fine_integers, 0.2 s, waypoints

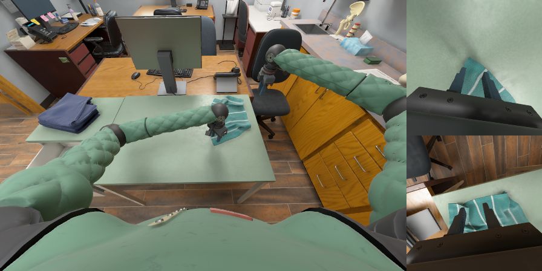R 837 -357 990, 0 0 -100, -100 0 0, 39. L 591 -77 846, -1 1 -100, 77 64 0, 38. Base. Head 0 54. Camera 137 -4 1514, 58 0 -82, 0 -100 0
83698,-35660,98999,-22199,22205,-27,3888,59128,-7740,84629,-13248,-28380,-53,3772,0,0,0,-16,9486

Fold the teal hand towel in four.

87161,-33814,96099,-22269,22157,-51,3888,60597,-7848,90282,-15585,-27332,-98,3772,2,-62,-3,-18,9485
